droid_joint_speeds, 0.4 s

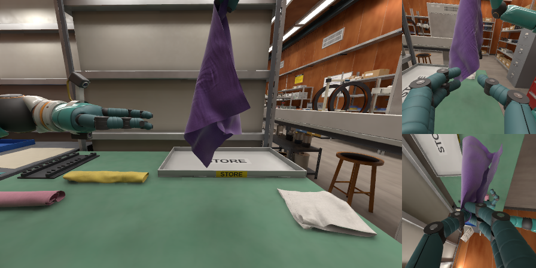R joints 101 54 -41 94 100 -89 -106, 483 -47 411, 32 51 -80, -95 18 -26, 0, tips 0 -5 146, 12 1 147, -12 3 148. L joints 44 54 -27 88 -37 64 -167, 482 118 201, 0 -100 -7, -100 0 2, 27, tips 0 22 146, 12 -21 146, -12 -21 147. Torso joints 483. Base. Head 0 12. Camera 201 0 233, 98 0 -20, 0 -100 0

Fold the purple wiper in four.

[0.00, 0.00, 0.00, 0.00, 0.00, 0.00, 0.00, 1.00, 0.000, 0.000, 0.000, 0.000, 0.000, 0.000, 0.000, 0.000, 0.000, 0.00, 0.00, 0.00, 0.00, 0.00, 0.00, 0.00, 0.79, 0.000, 0.000, 0.000, 0.000, 0.000, 0.000, 0.000, 0.000, 0.000, 0.000, 0.000, 0.000, 0.000, 0.00, 0.00]
